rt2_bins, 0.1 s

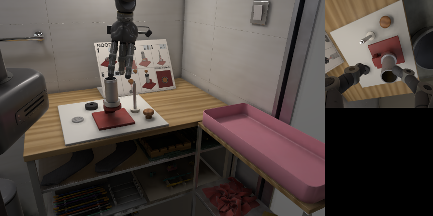R 657 -172 241, 11 10 -99, -99 -3 -11, 58, tips 0 -42 176, 30 124 157, 0 39 178, -30 125 157. Base. Camera -340 -330 497, 92 0 -40, 1 -100 2

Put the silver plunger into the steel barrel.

0 130 124 126 127 118 161 157 128 128 128 128 128 128 128 128 128 128 128 128 128 128 128
